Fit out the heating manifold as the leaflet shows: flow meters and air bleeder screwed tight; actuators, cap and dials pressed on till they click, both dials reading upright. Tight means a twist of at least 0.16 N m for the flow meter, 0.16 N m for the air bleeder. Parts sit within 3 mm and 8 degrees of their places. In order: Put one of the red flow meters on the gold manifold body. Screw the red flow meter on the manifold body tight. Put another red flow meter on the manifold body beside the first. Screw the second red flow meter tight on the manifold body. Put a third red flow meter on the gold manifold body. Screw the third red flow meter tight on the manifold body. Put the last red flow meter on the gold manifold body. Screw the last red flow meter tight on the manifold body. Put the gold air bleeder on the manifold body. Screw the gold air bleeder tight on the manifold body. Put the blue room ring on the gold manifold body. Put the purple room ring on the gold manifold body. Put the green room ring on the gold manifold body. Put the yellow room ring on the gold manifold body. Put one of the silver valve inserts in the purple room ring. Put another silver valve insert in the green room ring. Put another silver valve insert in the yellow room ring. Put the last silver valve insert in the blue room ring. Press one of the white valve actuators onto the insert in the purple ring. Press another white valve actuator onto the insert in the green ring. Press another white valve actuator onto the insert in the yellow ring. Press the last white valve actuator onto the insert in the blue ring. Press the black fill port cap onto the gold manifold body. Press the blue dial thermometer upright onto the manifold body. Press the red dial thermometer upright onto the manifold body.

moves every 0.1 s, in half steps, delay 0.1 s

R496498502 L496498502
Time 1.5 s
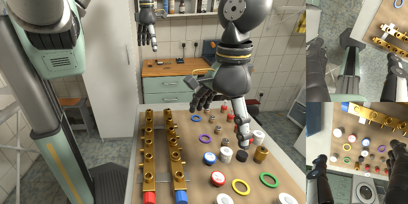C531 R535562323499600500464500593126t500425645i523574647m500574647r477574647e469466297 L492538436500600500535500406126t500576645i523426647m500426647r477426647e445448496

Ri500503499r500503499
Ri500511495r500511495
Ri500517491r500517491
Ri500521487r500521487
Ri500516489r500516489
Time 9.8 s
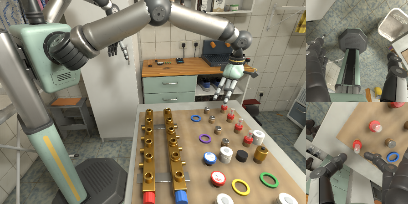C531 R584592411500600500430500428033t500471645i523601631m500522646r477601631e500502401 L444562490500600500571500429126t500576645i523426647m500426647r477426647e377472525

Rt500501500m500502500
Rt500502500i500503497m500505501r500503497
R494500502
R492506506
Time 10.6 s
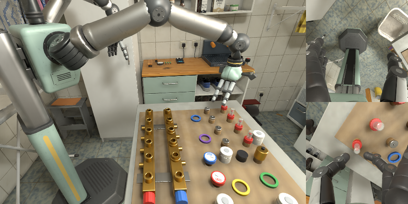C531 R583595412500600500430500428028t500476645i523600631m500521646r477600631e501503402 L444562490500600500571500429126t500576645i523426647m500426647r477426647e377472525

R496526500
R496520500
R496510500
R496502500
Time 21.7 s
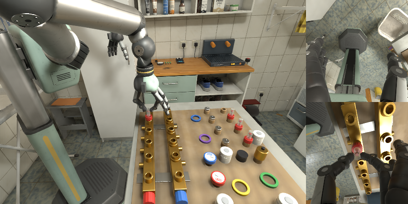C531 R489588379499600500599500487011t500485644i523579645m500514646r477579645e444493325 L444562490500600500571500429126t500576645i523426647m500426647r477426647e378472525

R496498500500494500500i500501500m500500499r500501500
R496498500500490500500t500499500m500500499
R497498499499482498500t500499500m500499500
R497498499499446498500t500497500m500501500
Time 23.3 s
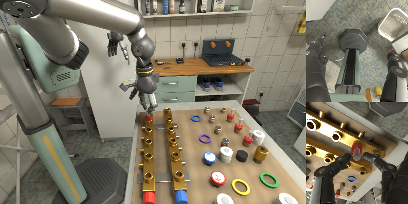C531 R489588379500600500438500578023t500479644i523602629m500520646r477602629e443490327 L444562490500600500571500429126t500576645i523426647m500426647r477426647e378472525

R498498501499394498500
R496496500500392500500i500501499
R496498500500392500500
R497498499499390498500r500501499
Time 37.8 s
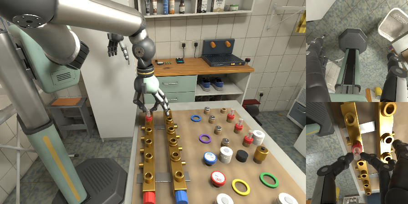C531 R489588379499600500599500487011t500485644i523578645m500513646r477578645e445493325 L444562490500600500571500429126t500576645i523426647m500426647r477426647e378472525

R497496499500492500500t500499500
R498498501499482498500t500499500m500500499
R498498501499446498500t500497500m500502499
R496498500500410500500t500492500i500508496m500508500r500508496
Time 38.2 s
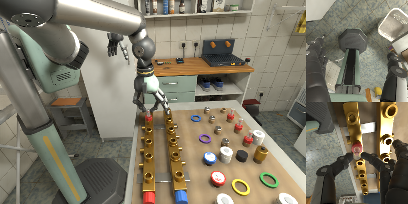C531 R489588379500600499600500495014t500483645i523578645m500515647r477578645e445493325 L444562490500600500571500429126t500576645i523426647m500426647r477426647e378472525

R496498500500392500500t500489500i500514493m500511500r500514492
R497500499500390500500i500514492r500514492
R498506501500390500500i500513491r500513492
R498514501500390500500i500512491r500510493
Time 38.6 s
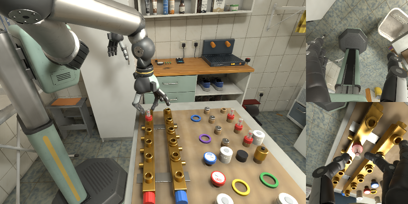C531 R489588379500600500576500565032t500474645i523589639m500524646r477589639e444492326 L444562490500600500571500429126t500576645i523426647m500426647r477426647e378472525

R496520500499388498500r500509494
R496520500499390498500i500506496r500506495
R496518500500390500500i500503498r500504497
R496518500500390500500r500502498
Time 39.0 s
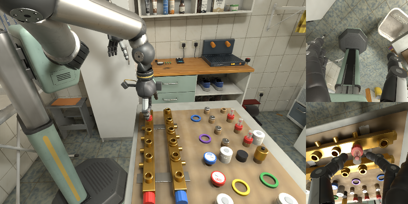C531 R489592379500600500504500600037t500472645i523601630m500526646r477600631e445492326 L444562490500600500571500429126t500576645i523426647m500426647r477426647e378472525

R498518501499390498500
R497516499499398498500
R497510499500436500500r500503497
R497502499500478500500r500504496
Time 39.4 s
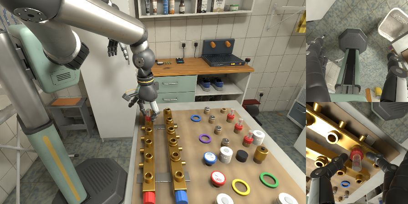C531 R489597379500600500430500572037t500472645i523602630m500526646r477599632e447492327 L444562490500600500571500429126t500576645i523426647m500426647r477426647e378472525

Rr500504496
hold
Rt500501500m500499500
Rt500505500m500495500
R496496502500502500500t500508500m500492500r500504496
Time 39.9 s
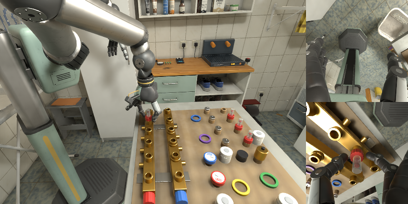C531 R489597379500600500423500564037t500472645i523602630m500526646r477599633e448492327 L444562490500600500571500429126t500576645i523426647m500426647r477426647e378472525

R496496502500504500500t500504500m500496500
R496498500500504500500t500504500m500496500
R497498499500508500500t500504499m500494498
R497498499500518500500t500514495i500498502m500479492r500501499
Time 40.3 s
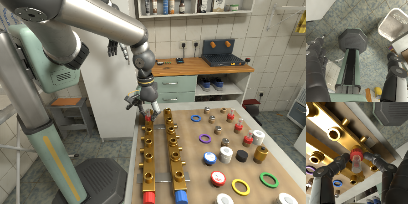C531 R489597379500600500425500566027t500476645i523602630m500521646r477598633e448492327 L444562490500600500571500429126t500576645i523426647m500426647r477426647e378472525

R497498499500552500500t500522490i500495504m500467483r500498501
R497498499500588500500t500525489i500492506m500464481r500496503
R497496499500604500500t500525489i500493505m500464480r500495503
R496496500500608500500i500493505r500497502
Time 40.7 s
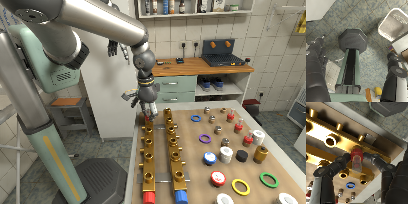C531 R489597379500600500464500593022t500479644i523595635m500519646r477592638e448492327 L444562490500600500571500429126t500576645i523426647m500426647r477426647e378472525

R496496500500608500500i500493504r500499501
R496496500500608500500i500493504e504512494
R496496500500608500500i500493504r500502499
R496496500500608500500i500493504
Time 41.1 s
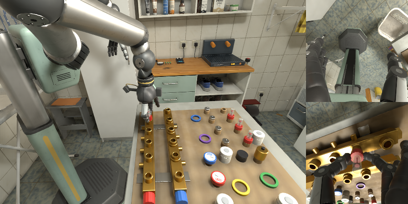C531 R489597379500600500543500590022t500479644i523587640m500519646r477589640e448494326 L444562490500600500571500429126t500576645i523426647m500426647r477426647e378472525

R496496500500608500500i500493504
R496496500500598500500i500493503
R496496500500562500500
R496496500500524500500
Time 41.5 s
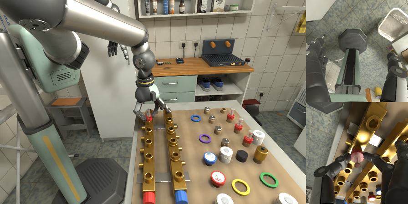C531 R489597379500600500590500543022t500480644i523580644m500519646r477589640e448495325 L444562490500600500571500429126t500576645i523426647m500426647r477426647e378472525

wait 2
Rt500518493m500471487
Rt500506498m500489497
Rt500499500m500500501
Rm500500499
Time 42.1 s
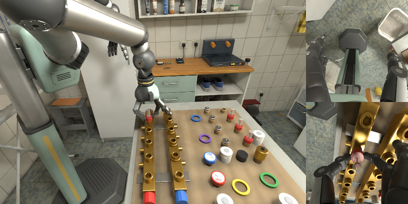C531 R489597379500600500594500534023t500479644i523577645m500520646r477589640e448495325 L444562490500600500571500429126t500576645i523426647m500426647r477426647e378472525

Rt500499500m500500499
Rt500499500m500500499
Rt500497500i500502499m500502500r500501499
Rt500494500i500509496m500504500r500505496
Ri500516491m500505500r500508494
Ri500514492m500503500r500510492
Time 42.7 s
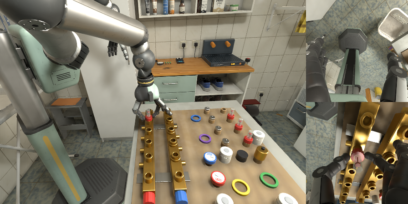C531 R489597379500600500594500534031t500475644i523580644m500524646r477590639e448495325 L444562490500600500571500429126t500576645i523426647m500426647r477426647e378472525

Ri500513492r500508493
Ri500509493r500506495
R497496499t500499500i500508494
R497488499
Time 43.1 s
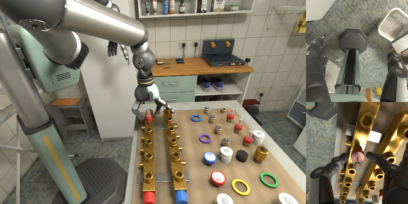C531 R489597379500600500594500534037t500472644i523598633m500527646r477600631e448495325 L444562490500600500571500429126t500576645i523426647m500426647r477426647e378472525

R497480499r500501499
R496468502i500503497
R499454503500498500500
R512436503500482500500
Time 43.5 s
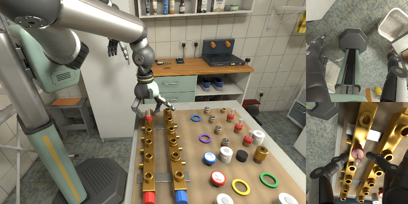C531 R489592379500600500594500534038t500471644i523601631m500527646r477602629e445493325 L444562490500600500571500429126t500576645i523426647m500426647r477426647e378472525

R529426503500464500500i500503497e494462522
R556436508500440500500e517452539
R580454513500422500500e546464546
R598470519500416500500e569480549
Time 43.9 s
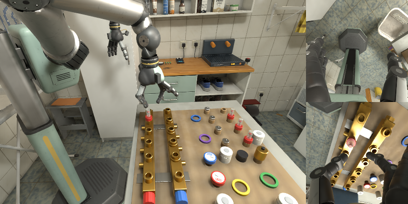C531 R496579380500600500582500557038t500471644i523600631m500527646r477603629e445486330 L444562490500600500571500429126t500576645i523426647m500426647r477426647e378472525

R601486517499418498500e574490551
R602498515499420498500e573494553
R600504515499422498500e573496558
R599508516501426497500e571498563
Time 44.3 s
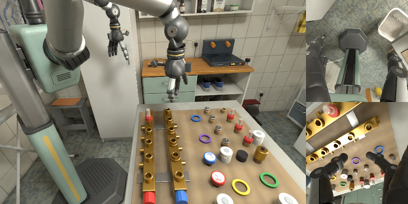C531 R519576384499600500533500594038t500471644i523600631m500527646r477603629e461483341 L445562490500600500571500429126t500576645i523426647m500426647r477426647e378472525

R599512516501426497500e570506566
R599516516499426498500e570510572
R600520515499426498500e566510582
R600522514500428496500e562512589
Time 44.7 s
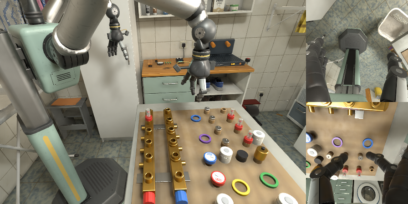C531 R541579387499600500477500597038t500471644i523600631m500527646r477603629e476483356 L444562490500600500571500429126t500576645i523426647m500426647r477426647e378472525

R596524515500428496500
R596526515501426497500
R593530514501426497500
R588532512500428496500
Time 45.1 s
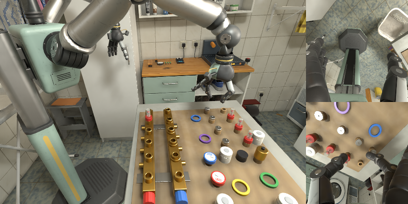C531 R564585391499600500430499571038t500471644i523600631m500527646r477603629e490488376 L444562490500600500571500429126t500576645i523426647m500426647r477426647e378472525

R577532512500434496500
R556530508499452498500
R533524505499474498500
R514512503501488497500
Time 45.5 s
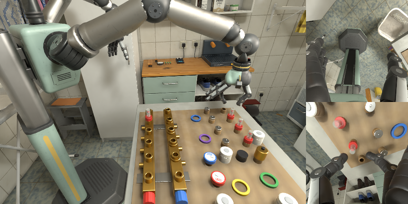C531 R581593393499600500405499532038t500471644i523600631m500527646r477603629e499501391 L444562490500600500571500429126t500576645i523426647m500426647r477426647e377472525

hold
hold
hold
R497510499i500502498m500499500
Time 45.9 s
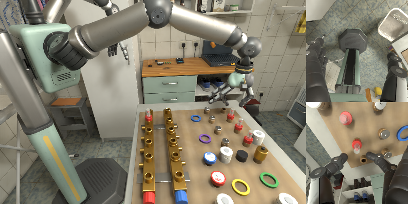C531 R583595394500600500403499526038t500471644i523600631m500527646r477603629e501504392 L444562490500600500571500429126t500576645i523426647m500426647r477426647e377472525

R497522499t500504500m500496500
R497524499
R496520502t500504501i500503497
R496514500t500499501m500499500
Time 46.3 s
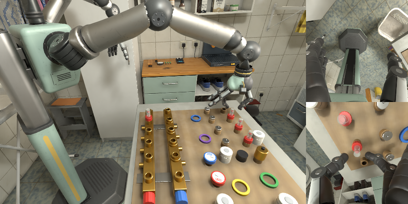C531 R583599394500600500404499527033t500473644i523599632m500524646r477603629e501506392 L444562490500600500571500429126t500576645i523426647m500426647r477426647e377472525

R496508500t500506499i500502498m500490497r500498502
Rt500501500i500503497m500499500r500500501
Rt500505499i500503497m500494499r500499501
R496498500t500500501i500503498m500504502r500500499
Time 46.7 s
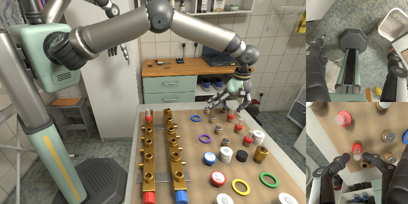C531 R583602394500600500404500526024t500477644i523599633m500518645r477602630e502507392 L444562490500600500571500429126t500576645i523426647m500426647r477426647e377472525

hold
Rt500500501i500504496m500501501
Rt500504500m500495500
Rt500506500m500495500
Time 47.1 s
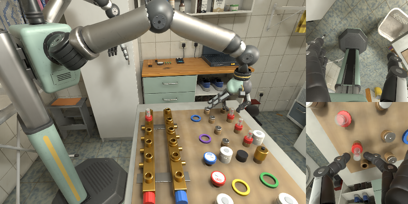C531 R583602393500600500404500526026t500477645i523601631m500521647r477599633e502507392 L444562490500600500571500429126t500576645i523426647m500426647r477426647e377472525

Rt500506500m500495500
Rt500505500m500495500
Rt500502499m500497499r500504496
Rt500507497i500497503m500489496r500503498
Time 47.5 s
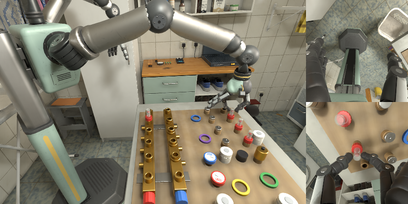C531 R583602394500600500404500526015t500483645i523603629m500515647r477598633e502507392 L444562490500600500571500429126t500576645i523426647m500426647r477426647e377472525

Rt500512495i500495504m500482492r500499500
Rt500515494i500494505m500479490r500496503
R496490500i500494505r500494505
R496482500i500494505r500493505
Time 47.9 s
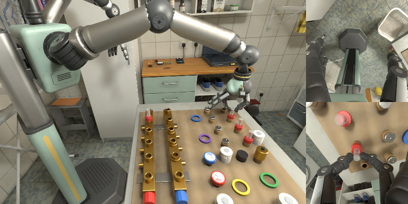C531 R583602394500600500404500526010t500485644i523598632m500513646r477597634e502507392 L444562490500600500571500429126t500576645i523426647m500426647r477426647e377472525

R496472502i500493505m500479490r500493505
R491466500499494498500i500493504r500494504
R466462491499466498500i500493504r500494504
R437462481500436500500i500493504
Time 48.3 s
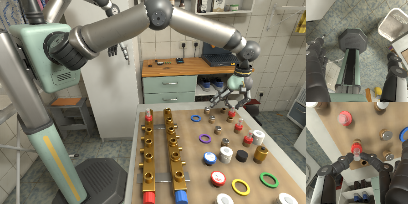C531 R583597393500600500403500525010t500485644i523590638m500513646r477589640e501504392 L444562490500600500571500429126t500576645i523426647m500426647r477426647e377472525

R415464474500424500500i500493504
R404468470500422500500i500493504
R401472469498424501500i500493503
R401478469498426501500e445440458
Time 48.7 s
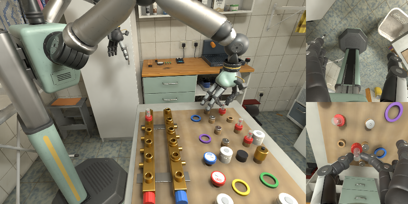C531 R564590387501600501406501466010t500485644i523581643m500513646r477585642e486481382 L444562490500600500571500429126t500576645i523426647m500426647r477426647e377472525

R402480470499430503500e445456443
R404480470499432503500e443466438
R403480468498430501500e438470437
R401480469498432501500e436476434
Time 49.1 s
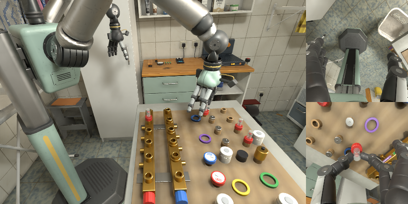C531 R546586382500600500432500427010t500485644i523577645m500513646r477585642e476473371 L444562490500600500571500429126t500576645i523426647m500426647r477426647e378472525

R400482469498432501500e434484433
R400484469499430503500e431492432
R402486470499432503500e429500433
R404486470500432500500e427506431
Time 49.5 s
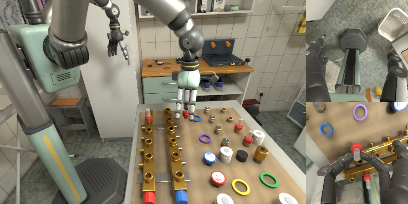C531 R525583375500600500477500403010t500485644i523577645m500513646r477585643e460469356 L444562490500600500571500429126t500576645i523426647m500426647r477426647e378472525

R401488469500428500500e421514429
R401490469498426501500e421524434
R407494471498428501500e426534436
R416498473499434503500e433540440
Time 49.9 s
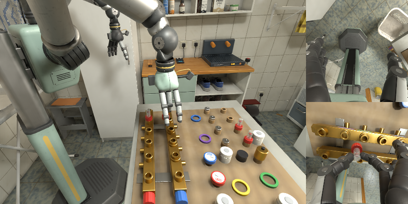C531 R501580367501600500536500407010t500485644i523577645m500513646r477585643e437474337 L444562490500600500571500429126t500576645i523426647m500426647r477426647e378472525

R437506480499452503500e456540454
R458512488499472503500e474534465
R480506494498488501500e493520483
R493502499498496501500
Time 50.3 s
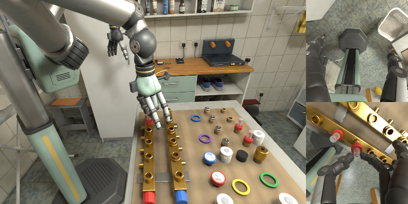C531 R490582364500600500562500422010t500485644i523577645m500513646r477585643e429480330 L444562490500600500571500429126t500576645i523426647m500426647r477426647e378472525

hold
hold
hold
R497502499500498500500
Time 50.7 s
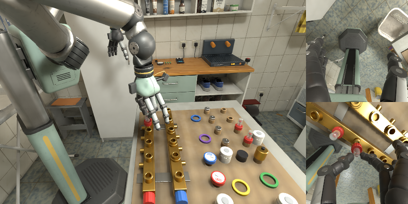C531 R489582364500600500564500423010t500485644i523577645m500513646r477585643e429481329 L444562491500600500571500429126t500576645i523426647m500426647r477426647e378472525

R497506499500494500500e508512492
R500508500500492500500e510518489
R500510500500494500500e510518489
R497510499e510518487
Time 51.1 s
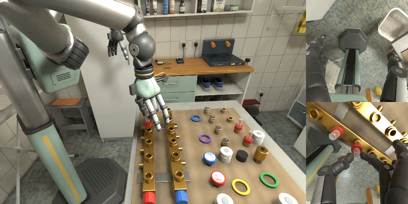C531 R490584363500600500567500425010t500485644i523577645m500513646r477585643e430483328 L444562490500600500571500429126t500576645i523426647m500426647r477426647e378472525

R496508502e509516490
R496508502
R496508502
R496506502
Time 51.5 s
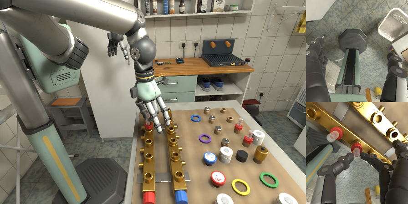C531 R490586364499600500567500426010t500485644i523577645m500513646r477585643e432486326 L444562490500600500571500429126t500576645i523426647m500426647r477426647e378472525

R496506502
R498508501
R496506500
R496496500
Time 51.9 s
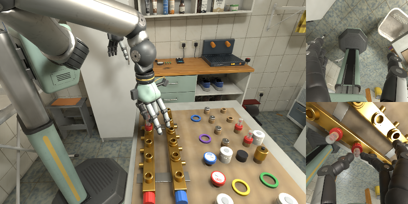C531 R490588364500600500567500426010t500485644i523577645m500513646r477585643e433487326 L444562490500600500571500429126t500576645i523426647m500426647r477426647e378472525

hold
hold
hold
hold
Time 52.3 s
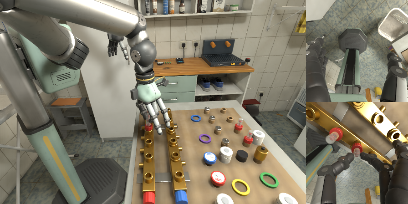C531 R490588364500600500567500426010t500485644i523577645m500513646r477585643e433487326 L444562490500600500571500429126t500576645i523426647m500426647r477426647e378472525

hold
R497500499502502499500
R497500499502504499500
R496500500502510499500
R497500499500522500500
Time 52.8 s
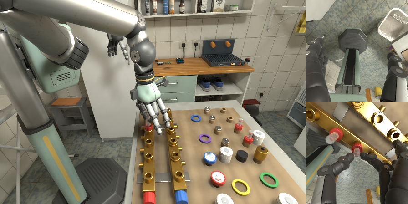C531 R490588364500600500566500424010t500485644i523577645m500513646r477585643e432487325 L444562490500600500571500429126t500576645i523426647m500426647r477426647e378472525

R497500499500556500500
R496500500500590500500
R496500500500606500500
R496500500500610500500
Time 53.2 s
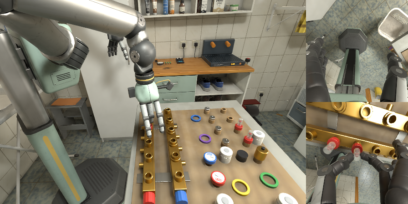C531 R490588364500600500512500401010t500485644i523577645m500513646r477585643e432488325 L444562490500600500571500429126t500576645i523426647m500426647r477426647e378472525

R496500502500610500500
R496500502500608500500
R496500502500608500500e505516491
R496500502502610499500
